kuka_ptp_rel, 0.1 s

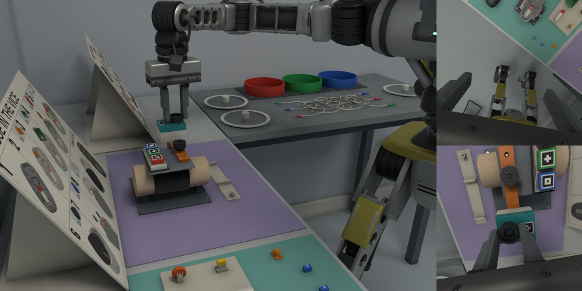R joints 79 80 -74 101 -91 95 129, 396 -428 156, 0 0 -100, 95 -31 0, 30. L joints 142 32 -110 94 -47 98 -122, 382 130 391, 0 0 -100, 0 -100 0, 110. Torso joints 344. Base. Camera 888 267 454, -61 -68 -41, -74 67 -1

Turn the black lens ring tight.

R: PTP_REL {A1 -0.30, A2 0.02, A3 0.32, A4 0.07, A5 -0.07, A6 0.02, A7 7.66}
R: GRIP(26.0)
